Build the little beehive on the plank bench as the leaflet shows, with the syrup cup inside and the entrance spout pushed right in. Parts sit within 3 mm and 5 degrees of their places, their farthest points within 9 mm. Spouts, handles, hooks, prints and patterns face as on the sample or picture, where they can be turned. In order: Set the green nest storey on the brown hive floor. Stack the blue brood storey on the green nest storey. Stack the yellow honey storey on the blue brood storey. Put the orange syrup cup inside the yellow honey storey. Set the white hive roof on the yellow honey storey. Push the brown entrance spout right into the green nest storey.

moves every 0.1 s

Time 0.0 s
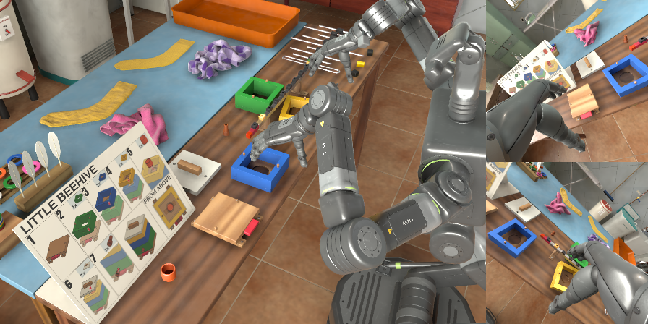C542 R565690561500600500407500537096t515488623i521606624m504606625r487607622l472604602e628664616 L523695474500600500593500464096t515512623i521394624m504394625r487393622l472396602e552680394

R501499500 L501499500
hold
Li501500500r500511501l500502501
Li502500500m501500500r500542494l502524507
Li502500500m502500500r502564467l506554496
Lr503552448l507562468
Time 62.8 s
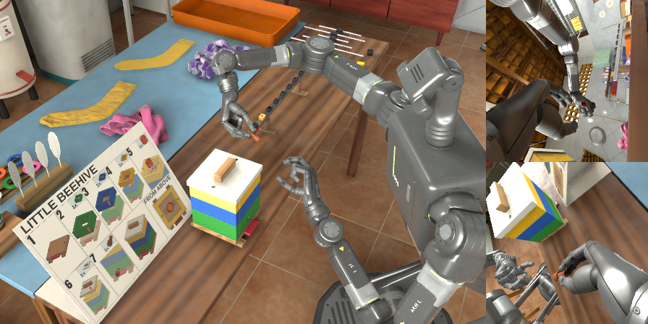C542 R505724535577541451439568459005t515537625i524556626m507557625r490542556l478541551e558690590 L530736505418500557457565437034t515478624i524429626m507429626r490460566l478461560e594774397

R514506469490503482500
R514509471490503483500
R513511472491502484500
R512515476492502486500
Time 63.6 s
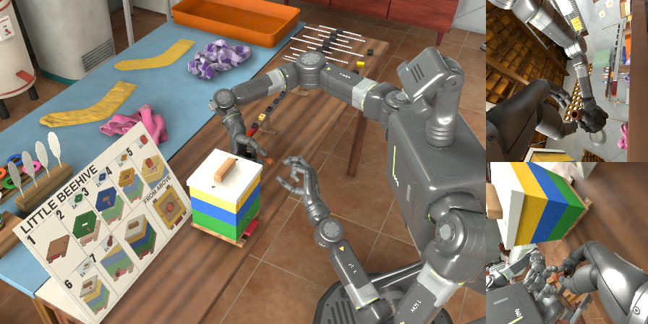C542 R513734517582500443463577447005t515537625i524556626m507557625r490542556l478541551e555702587 L530736505418500557457565437034t515478624i524429626m507429626r490460566l478461560e594774397

hold
hold
R501498499500500500500
hold
L500499500
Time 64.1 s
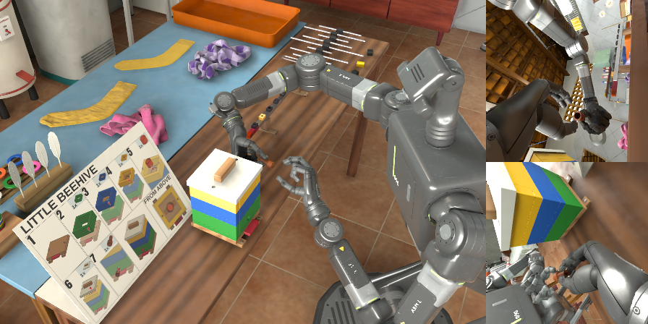C542 R513735517582500443463577447005t515537625i524556626m507557625r490542556l478541551e555703587 L530736505418500557457565437034t515478624i524429626m507429626r490460566l478461560e594774397

L498499502
L494499504
L490499507499499500500
L487498510
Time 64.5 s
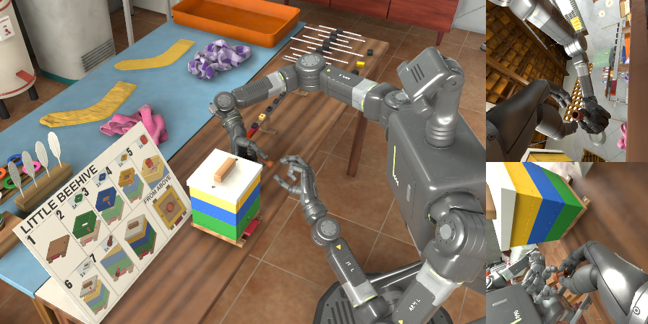C542 R513735517582500443463577447005t515537625i524556626m507557625r490542556l478541551e555703587 L527736507418500557457564437034t515478624i524429626m507429626r490460566l478461560e592774399

L487498510
L489499507t500497500i499504500m500504500
L493499504t500495500i499506500m500506500
L496499502t500495500i500506500m500506500
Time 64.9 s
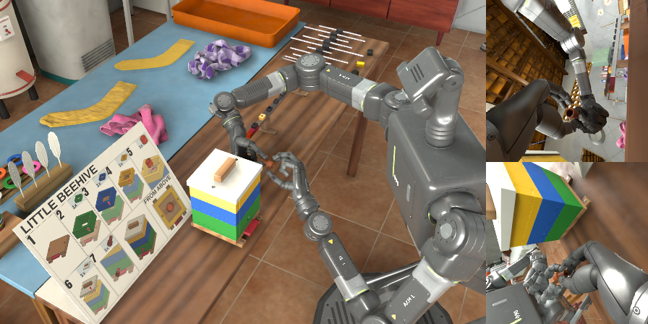C542 R513736517582500443463577447005t515537625i524556626m507557625r490542556l478541551e555703587 L522736511417501556457564436029t515476624i524432626m507432626r490460566l478461560e588773403

Lt500495500i500506500m500506500
Rt500511496m499494498r500501500 Lt500495500i500506500m500506500
Lt500496500i500506500m500506500
Lt500496500i500506500m500506500
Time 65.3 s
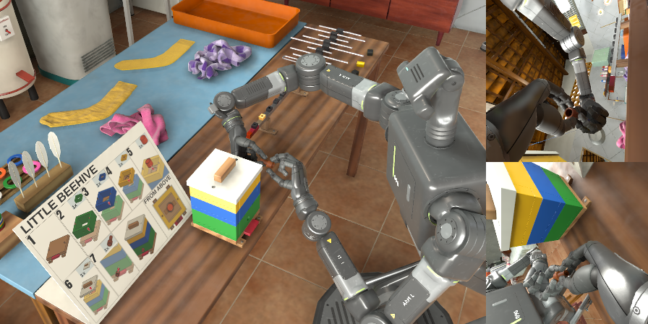C542 R513735517582500443463577447005t515537624i524556626m506557626r490543556l478541551e555703587 L522736511417501556457564436017t515470625i524439626m507439626r490460566l478461560e588773403

Lt500499499i500503499m500502499
R501499500t500506499i499497499m500497499 Lt501488497i499506498m499506497r500500499l500500499
Rt500500501i500499500m501500500 Lt502477492i498510496m499510494r500500497l501500497
R500499500t500499500i500501500m500501500 Lt503471489i497513495m499514493
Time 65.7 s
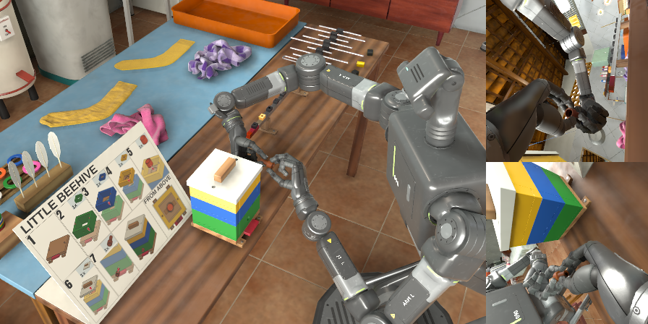C542 R513736517582500443463577447006t515536625i524557626m506558626r490543556l478541551e555703587 L522736511417501556457564436013t515469624i524441626m506440625r490460565l479461559e587773403

R499498500t500499500i500502500m500502500 Lr500500497
R498498501t500498499i500502499m500502499 Li497515494m499514493r500500497l501500497
R496498503t500497499i500503499m500503499
R491499507t500492499i500510499m500508499r500498503l500500502e495507495 Lr500500497
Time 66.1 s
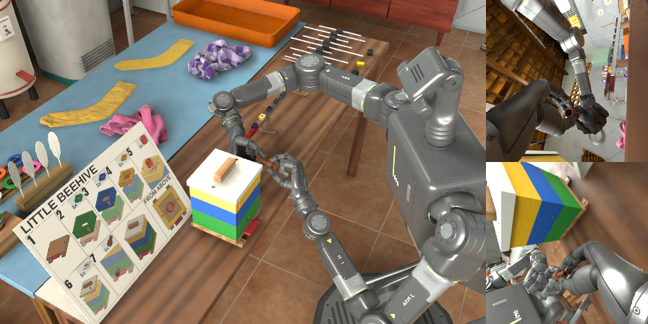C542 R512735518582500443463577447011t515534624i524559625m506561625r490543556l478541551e554703587 L522736511417501556457564436012t515468624i523441626m506441625r490460561l479461555e588773403

R483499511i499508500m500507500r500497504l500499503e490509490 Lt501480493i498511496m500510496r500499497l500500498
R479500514t500495500i499505500m500504500r500498506l500498506 L501500496t501481493l500500498e504502500
R479498514 L502501489r500499498l500499498
R485499512r500500503l500500503 L504503478498499502500i499511496
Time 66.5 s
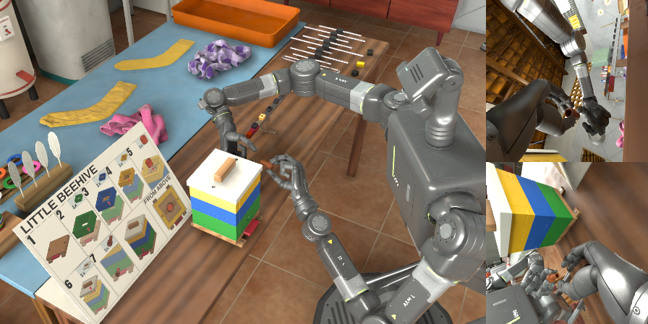C542 R504736523582500443463577447025t515527624i523567625m506567625r490540562l478539556e550706582 L522736510417501556457564436013t515468624i523441626m506440626r490459558l479460553e589774403

R490499508r500500502l501500502 L506505466495499504500
R494499503r500500502 L507508457492498506500r499499499l500499499
Rr500500502l500500502 L508509450490498507500
Rr500500502 L508510447489497508500
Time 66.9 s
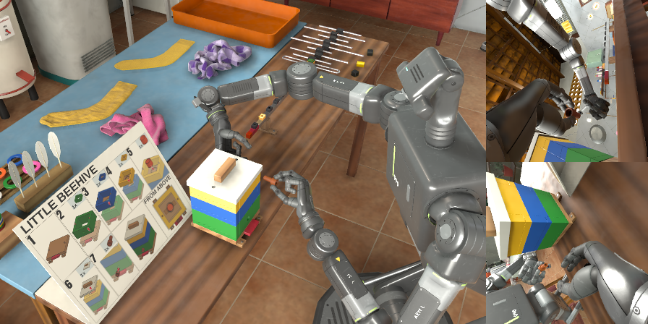C542 R501736526582500443463577447025t515527624i523567625m506567625r490540565l479539558e547706579 L525740494416501554455554429013t515468624i525441625m506440626r490459557l479459552e594771386

R502498500l500500501 L507509447489497508500t502479493i497511496m500511495r500499499l500499499
L505510448489497508500t502476491i497512495m500512494
L502511447489497508500t503474490i497514495m499514494r500498499
L496511452490498507500t503473489i497514494m499514493
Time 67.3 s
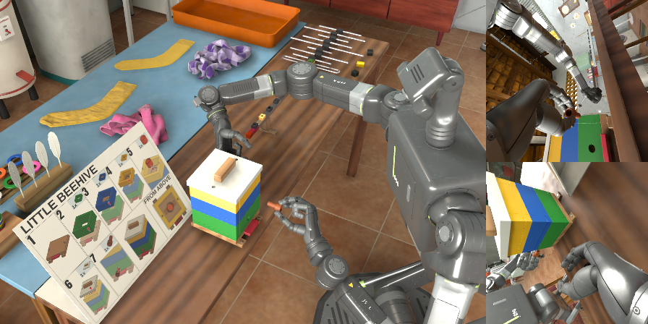C542 R501735526582500443463577447025t515527624i523567625m506567625r490540566l479540559e547706579 L527744473414500551453537420012t515468624i524441625m507440626r490458556l478458551e605766370

L488510461492498506500
L481507476494498505500
L477504491496499503500
L478501502
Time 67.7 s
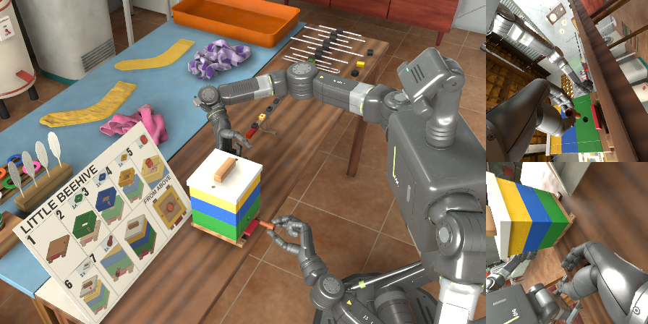C542 R501735526582500443463577447025t515527624i523567625m506567625r490540566l479540559e547706579 L520747462413498549452527416012t515468624i524441625m507441625r490457556l478458551e607764367

L484500506
L492499505500499500500
hold
hold
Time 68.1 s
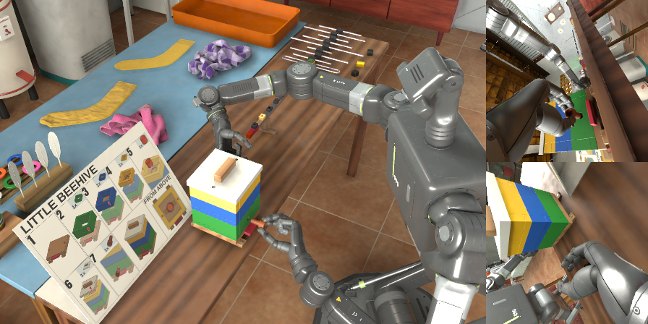C542 R501735526582500443463577447025t515527624i523567625m506567625r490540566l479540559e547706579 L515747464413499549452526416012t515468624i524441625m507441625r490457556l478458551e602764369

L501499499
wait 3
R501499499
hold
R501500500
hold
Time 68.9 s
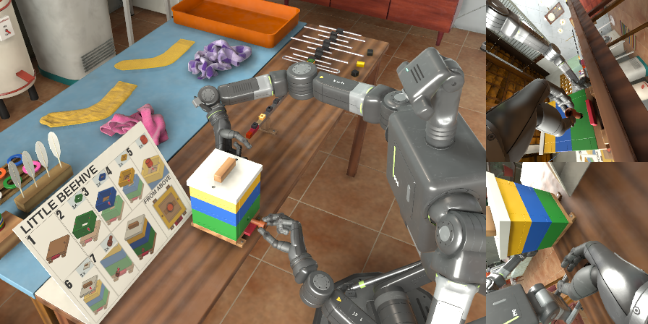C542 R501736526582500443463577447025t515527624i523567625m506567625r490540566l479540559e547706579 L515747463413499549452526416012t515468624i524441625m507441625r490457556l478458551e602764369

hold
R501498499
hold
L501499500
L500499501500500501500
L499500502501499501500
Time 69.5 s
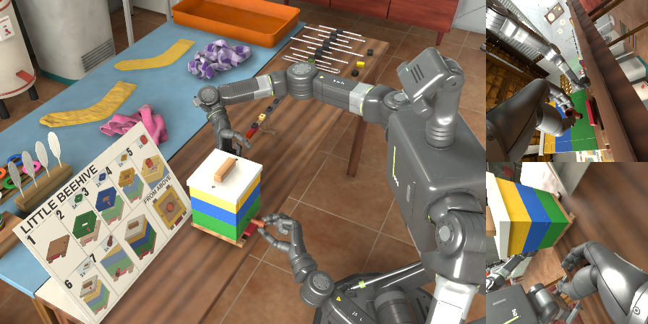C542 R501736526582500443463577447025t515527624i523567625m506567625r490540566l479540559e547706579 L515747464413498549452526416012t515468624i524441625m507441625r490457556l478458551e602764369

L498500503501498502500
L497500504t504472489
L495499504e497504508
L494499504
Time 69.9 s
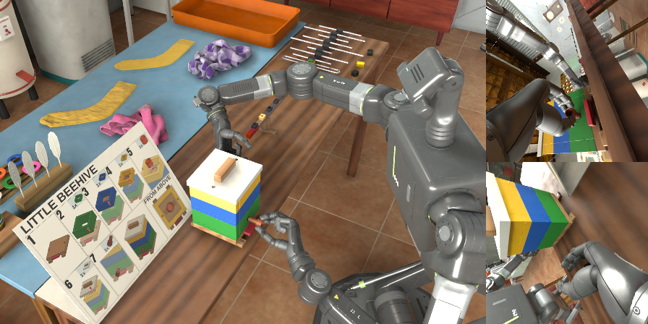C542 R501736526582500443463577447025t515527624i523567625m506567625r490540566l479540559e547706579 L513748465412496547453526415012t515468624i524441625m507441625r490457556l478458551e602766372

L494499503
L496499503
L495499502
hold
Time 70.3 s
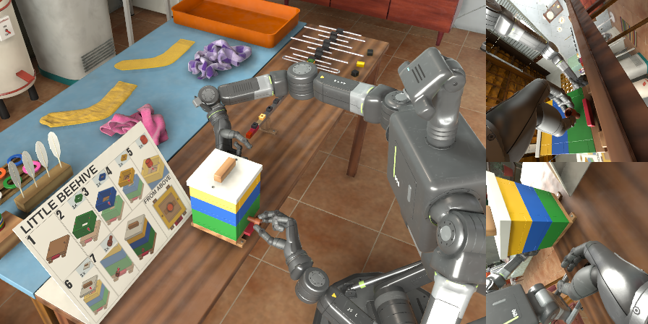C542 R501735526582500443463577447025t515527624i523567625m506567625r490540566l479540559e547706579 L512748466412496548453526415012t515468624i524442625m507441625r490457556l478458551e600767373

hold
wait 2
L495499501
L493499503
L491499504
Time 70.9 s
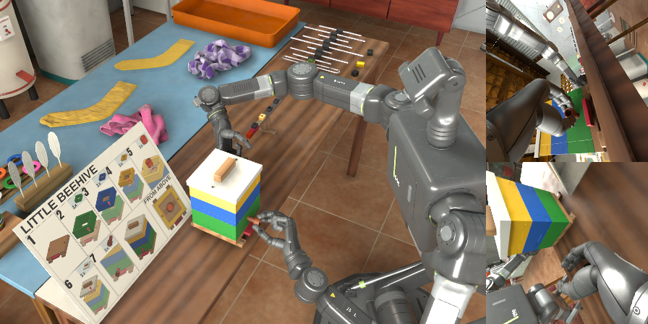C542 R501735526582500443463577447025t515527624i523567625m506567625r490540566l479540559e547706579 L511748467412496548453526416012t515468624i524442625m507441625r490457556l478458551e600767374

L489498505
L487498506
L484499506
L483500507
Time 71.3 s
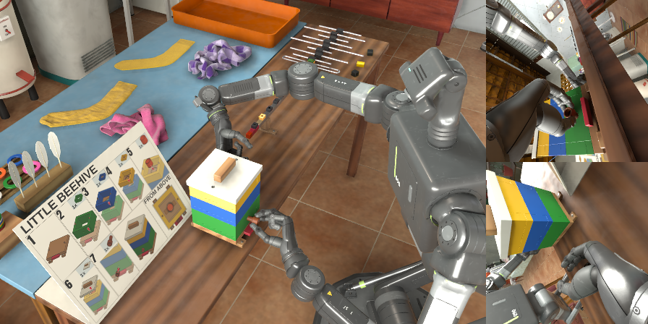C542 R502735525582500443463577448025t515527624i523567625m506567625r490540566l479540559e547706579 L509748468412496548453526416012t515469624i524442625m507441624r490457556l478458551e598767375

L484499506
L486499505
L488499504500499500500
hold
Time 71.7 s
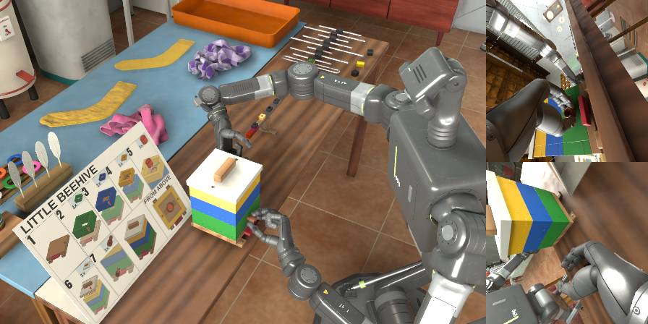C542 R502735526582500443463577448025t515527624i523567625m506567625r490540566l479540559e547706579 L508748469412496548453526416012t515469624i524442625m507441624r490457556l478458551e596767376

hold
hold
L496499501
L500499500t502478493i498510497m499510496
L501499499t501493498i499504499m500504499
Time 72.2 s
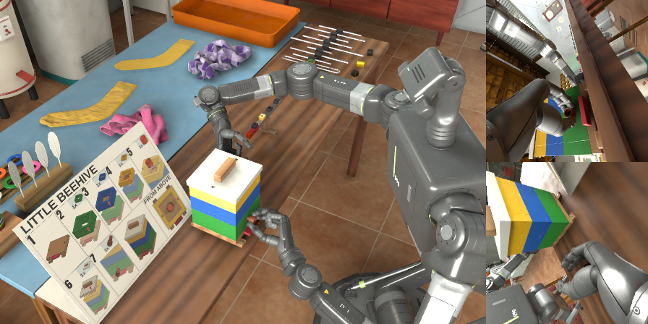C542 R501736526582500443463577448025t515527624i523567625m506567625r490540566l479540559e547706579 L508748469412496547453526415013t515469624i524442625m507441625r490457556l478458551e596767376

L501499499t500501500i500499500m500499500
L503499497t500501500
L505499496t500493499i500502500m499502500r500503510l501503509
Lt501482495i498508498m499508497r500503508l501503507
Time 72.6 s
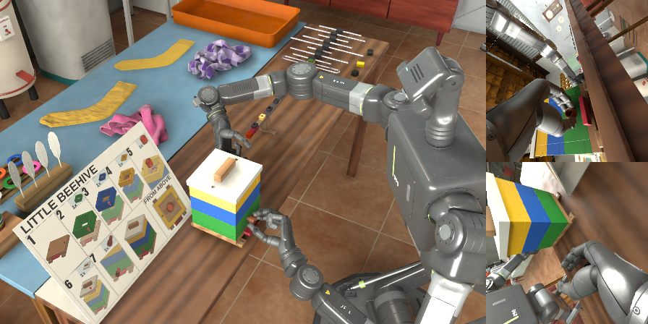C542 R501736526582500443463577447025t515527624i523567625m506567625r490540566l479540559e547706579 L509748468412497547454526415015t515470625i524440626m506439626r490459560l479460555e597767375

Lt503473490i497513495m499513494r500501504l500501503
L502498499t503471488i497515494m499515492r500500497l501499498
L502498499r500500497
L501498499t503472489r500500497l501499498
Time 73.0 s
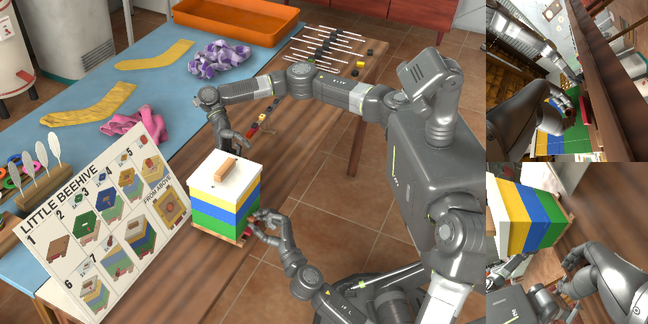C542 R501736526582500443463577447025t515527624i523567625m506567625r490540566l479540559e547706579 L508748468412497547454526415012t515468624i524441625m505440625r490459560l479460555e597766375

Lm500514493r500499497l500500498
L500498499l500500498
R501499499 L500498500t502480493i498511496m500511495r500499497l500500498
L498499501m500510495l500499498
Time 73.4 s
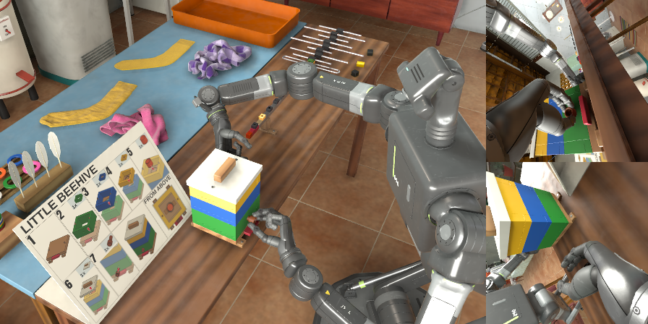C542 R501736526582500443463577447025t515527624i523567625m506567625r490540566l479540559e547706579 L508748468412497547454526415012t515468624i524441625m506440625r490458557l479460552e597766375

L496499502
L493499503t502479493r499499499l500499499
L490499504t502476491i497513495m499512495
L489499504t503473490i497514495m499513495
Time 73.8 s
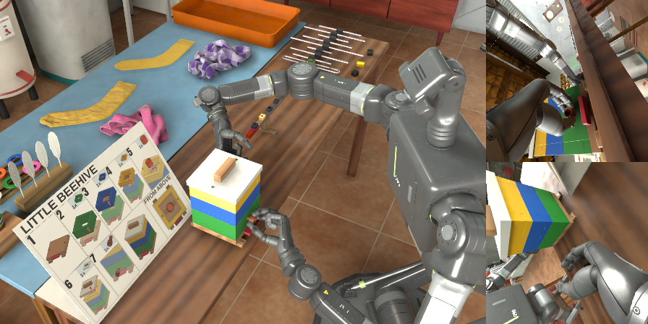C542 R502735525582500443463577447025t515527624i523567625m506567625r490540566l479540559e547706579 L507748469412496548453526416012t515468624i524441625m506441624r490457556l478459551e596767376

L489499504t503471488i497513495
hold
Lm500513494
hold
hold
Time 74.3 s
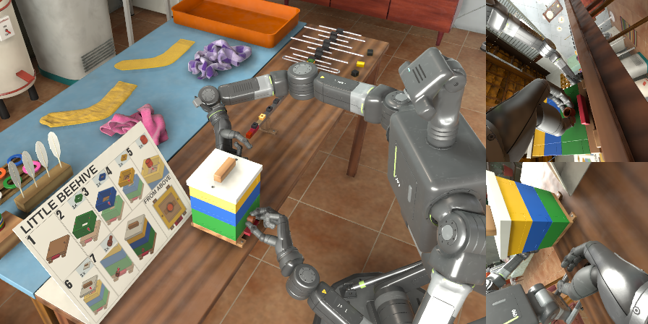C542 R502735526582500443463577448025t515527624i523567625m506567625r490540566l479540559e547706579 L507748469412496548453526416012t515468624i523441625m505441624r489457556l478458551e595767377

hold
L491499503
L489500504
hold
hold
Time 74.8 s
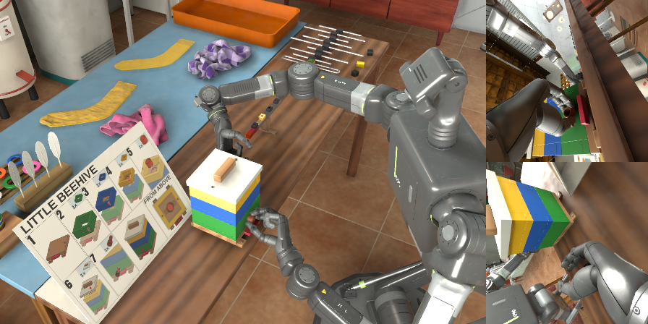C542 R502735525582500443463577448025t515527624i523567625m506567625r490540566l479540559e547706579 L507748469412496548453526416012t515468624i523441625m505441624r489457556l478458551e595767377

hold
L486500504
L485500505
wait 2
L485501505
hold
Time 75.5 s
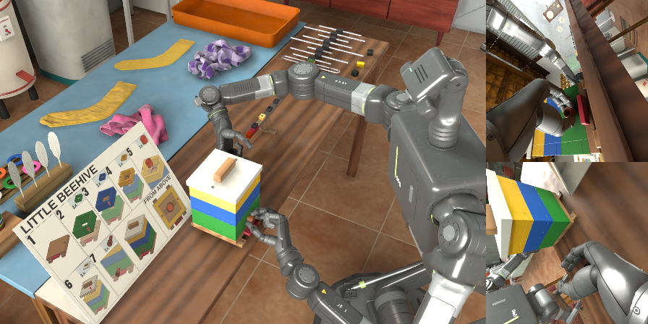C542 R502735525582500443463577448025t515527624i523567625m506567625r490540566l479540559e547706579 L507748469412496548453526416012t514468624i523441625m505441625r489457556l478458551e594767377

hold
L483501506
L481501506
hold
hold
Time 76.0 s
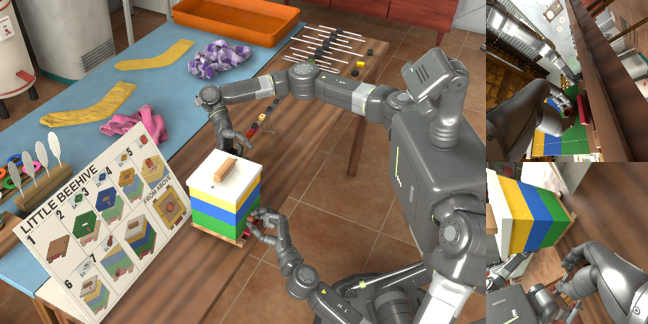C542 R502735525582500443463577448025t515527624i523567625m506567625r490540566l479540559e547706579 L507748469412497548453526416012t514468624i523441625m505441625r489457556l478458551e594767377

hold
L486501504
L491500503t503478493i499510497m500510496
L496499501t501492498i500504499m500504499
L500499500t500501500i500499500m500499500
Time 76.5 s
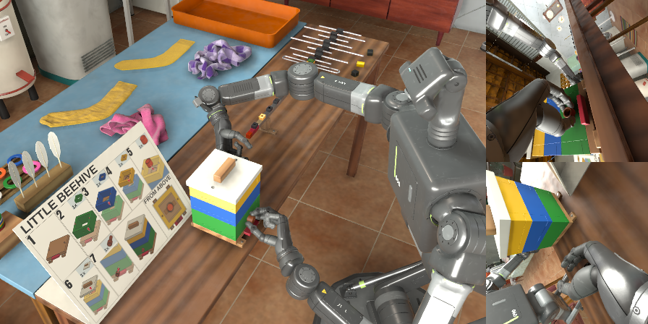C542 R501736526582500443463577448025t515527624i523567625m506567625r490540566l479540559e547706579 L507748469412497548453526415013t514468624i524441625m505441625r489457556l478458551e595767376

L501499499t500501500i499498500
L503499498t500501500i499498500m500498500
L506498496t500502500i500498500m500498500
L509498495t500504500i500496500m500496500
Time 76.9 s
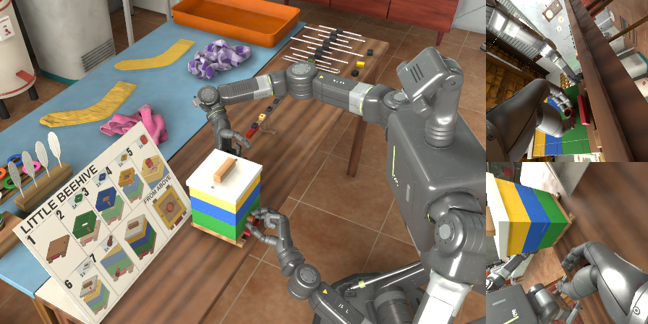C542 R501736526582500442463577447025t515527624i523567625m506567625r490540566l479540559e547706579 L507748469412496547453526415018t514471624i523438625m505438625r489457556l478458551e596766375

L511499494500500499500
L510499493499501498500t501496500i501502500m501502500r501502510l501502509
L507499494499501498500t501494500
L505499496499501498500i500504500
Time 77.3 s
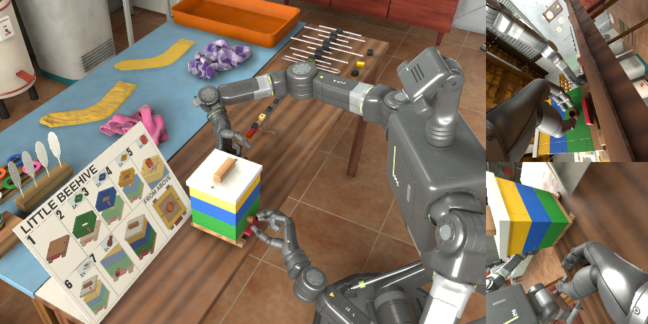C542 R501736526582500443463577447025t515527624i523567625m506567625r490540566l479540559e547706579 L511748466412499548453526415017t515470624i524438625m506438625r490459563l479461558e598765371

Lt500496500i500505500m500504500
Lt500496500m500504500
L501499499t500496500i500505500m500504500
Lt500496500i500505500m500504500
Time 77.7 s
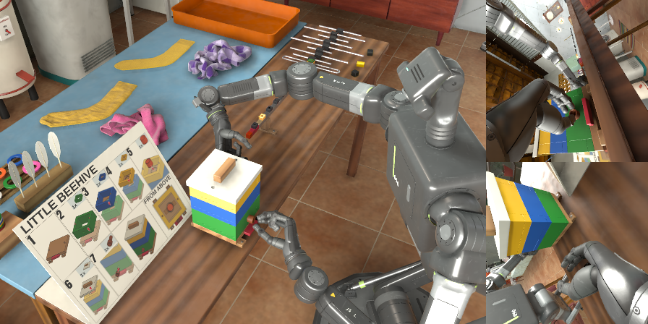C542 R501736526582500443463577447025t515527624i523567625m506567625r490540566l479540559e547706579 L512748466412500548453526415007t515465624i524443625m506443625r490459566l479461560e598764370

Lt500496500i500505500m500504500
Lt500496500i500505500m500504500
Lt500496500i500504500m500504500
L500499500t500496500m500503500
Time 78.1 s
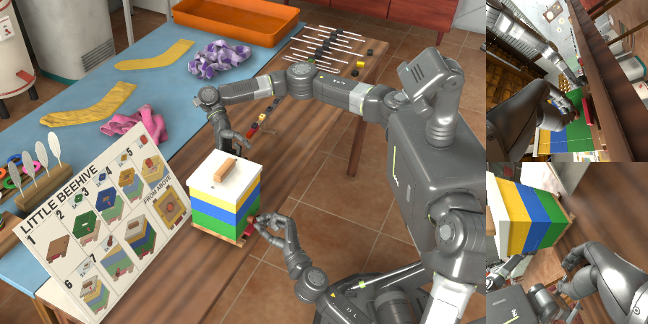C542 R501736526582500443463577447025t515527624i523567625m506567625r490540566l479540559e547706579 L512748466412500548453526415000t515460624i524448626m506447625r490459566l479461560e598764370

L498499501t500498499i499502499m500501500
L496499502t501488495i498507497m500505497r500500499l500500498
L495499503t503476489i496512495m499511494r500500497l500500497
L494499503t502479491i497510496m499510495l501500497
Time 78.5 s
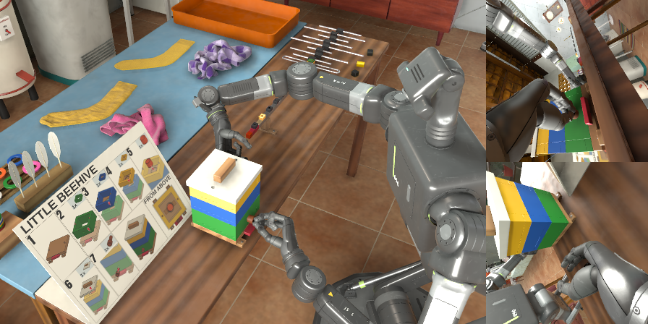C542 R501736526582500443463577447025t515527624i523567625m506567625r490540566l479540559e547706579 L510748467412500548453526415000t515457623i523451625m506450624r491459565l479460558e597764371

L492499503t502485494i498507497m499507497r499500497l501499497
L490499504t504474487i497513493m499511493r499500497
L488499505t505469483i496516492m499514491l500500498
Lt505470484r500500497l500500498
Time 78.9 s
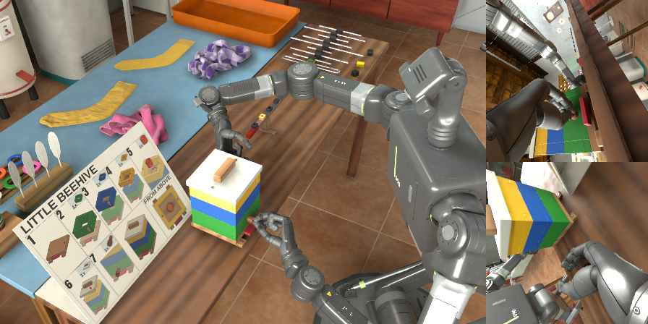C542 R502735525582500443463577448025t515527624i523567625m506567625r490540566l479540559e547706579 L510748467413501549453526416000t514455622i523452624m504452623r490459561l479460555e596764372

Li496514493m501512493l500500498
Lr500499497l500500498
L489498502m500512493r500499497l500499498
Ll500499498
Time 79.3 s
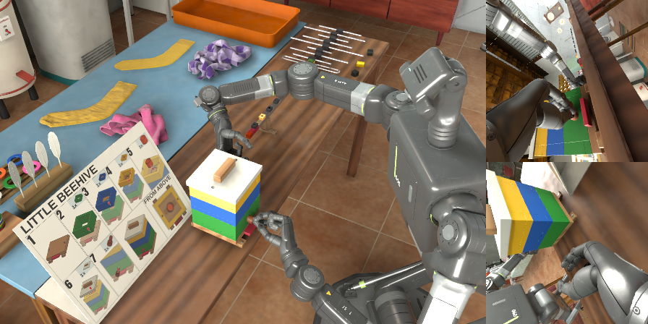C542 R502735525582500443463577448025t515527624i523567625m506567625r490540566l479540559e547706579 L510748467413500549452526416000t514454623i523453624m505452623r490459558l478460553e595764372

Lr500499498
L488498502t505473485i496512494m499511494l500499498
L487498503t504481490i498507497m499507497r500499498
Lt502490495i500503499m499502499r500499498l500499498
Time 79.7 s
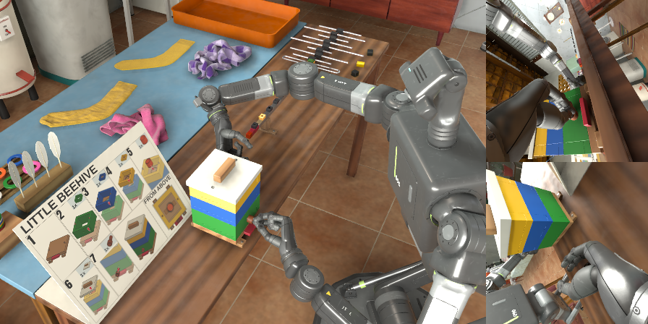C542 R502735525582500443463577448025t515527624i523567625m506567625r490540566l479540559e547706579 L510748467413501550452526416000t514454623i523453624m506452623r490458556l478458551e595764372

L488497503500498501500t501498498i502499500m499498501r500499498l500499498
L491499501t500503500i501496502m500496503r499498499l500500499
L495499499t501493497i499501500m500501500r500500503l501501502
L500499498t503479490i497507497m500507496l501502503
